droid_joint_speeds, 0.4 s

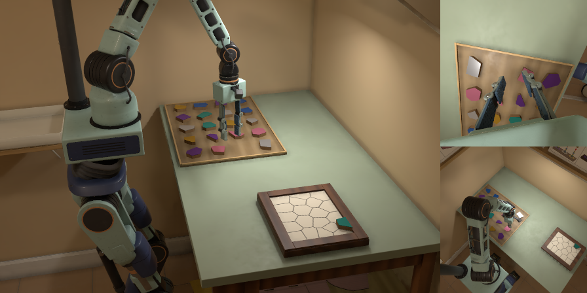R joints -38 35 -20 123 24 26 65, 404 144 85, 1 -1 -100, -91 -42 0, 46. Torso joints 415. Base. Camera 61 -1492 907, 16 87 -47, 98 -20 -3

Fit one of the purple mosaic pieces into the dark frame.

[-0.48, 0.13, 0.05, -0.13, 0.01, 0.00, 0.37, 0.67, 0.000, 0.000, 0.000, 0.000]
